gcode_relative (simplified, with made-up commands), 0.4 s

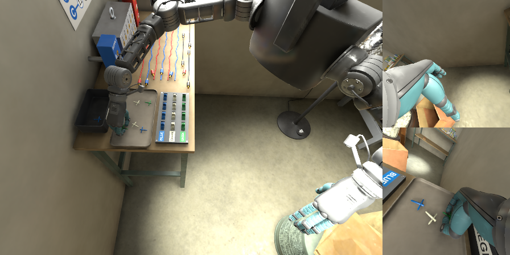R 682 -220 0, -2 3 -100, 79 61 0, 5, tips 18 32 106, 18 62 108, 6 44 74, -10 40 66. L 424 394 187, 0 0 -100, -100 0 0, 96, tips 15 12 123, 21 -106 124, 4 -106 125, -13 -107 122. Camera 731 234 700, -35 -36 -87, -78 62 5

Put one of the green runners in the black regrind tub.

T1 G91 G1 X0.0 Y0.0 Z0.0 A0.0 B0.0 C0.0 S0.0
T1 M100 (thumb) -0.1 4.7 -0.4
T1 M100 (index) 1.0 -8.6 -0.5
